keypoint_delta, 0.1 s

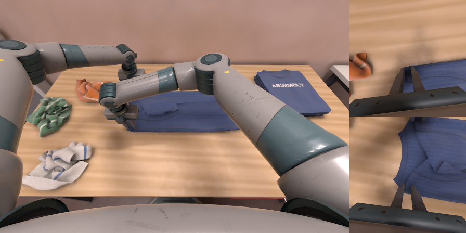R -216 612 365, 0 99 12, 100 0 0, 22. L -216 613 597, 1 100 9, 100 -1 0, 22. Base. Head 0 55. Camera 1429, 0 82 57, 100 0 0

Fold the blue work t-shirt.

R503503500503499500494499500 L502503499494501500503501500 B500500500 E501500
